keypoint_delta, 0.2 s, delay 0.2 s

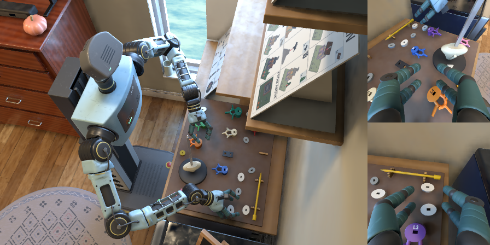R 98 1415 393, 75 66 -6, -7 0 -100, 54, tips 19 -35 131, 19 35 131, -19 35 131, -19 -35 131. L -25 1379 704, 21 64 -74, -96 0 -27, 30, tips 19 23 131, 19 -23 131, -19 -23 131, -19 23 131. Base. Camera 2257, -7 87 50, 100 8 0

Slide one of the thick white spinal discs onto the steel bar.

R499538500499501509502501500i500500500m500500500r500500500 L500500500496500499504500501m500499500r500500500 B500500500
